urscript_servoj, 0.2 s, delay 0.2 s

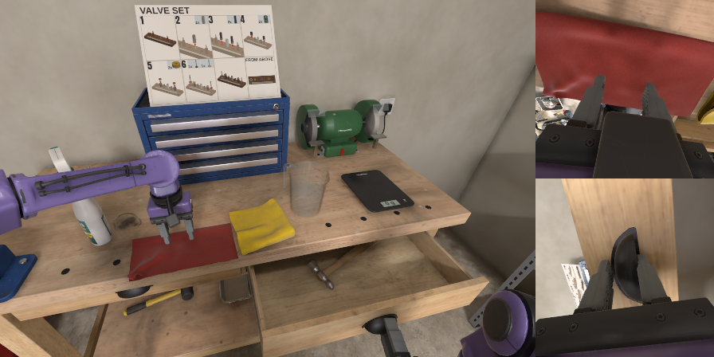R joints 87 13 5 106 -149 -144 136, 485 -230 770, 98 17 10, 10 4 -99, 33. L joints 127 51 44 92 -41 -89 79, 542 325 937, 0 0 -100, 41 -91 0, 50. Torso joints 702. Base. Head 10 35. Camera 138 15 1436, 81 14 -57, 18 -98 0
servoj([1.5233, 0.2353, 0.0946, 1.8482, -2.6006, -2.5090, 2.3694]) # right
rq_move(165) # right
servoj([2.2234, 0.8825, 0.7644, 1.6019, -0.7154, -1.5571, 1.3838]) # left
rq_move(120) # left
set_torso([0.702])
set_base([0.000, 0.000, 0.0000])
set_head([0.1762, 0.6094])

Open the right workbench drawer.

servoj([1.5083, 0.2716, 0.0968, 1.8736, -2.6124, -2.5546, 2.3782]) # right
rq_move(192) # right
servoj([2.2259, 0.8841, 0.7639, 1.6050, -0.7161, -1.5577, 1.3856]) # left
set_base([0.000, 0.000, 0.0002])
